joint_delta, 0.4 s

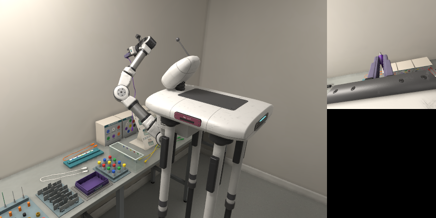R joints -25 123 35 85 121 115 132, 699 -124 731, 89 1 -46, 1 -100 0, 11. Torso joints 673. Base. Camera -478 1000 966, 56 -75 -35, -79 -62 6

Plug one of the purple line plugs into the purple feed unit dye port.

R499500499502499502499489 B500500500
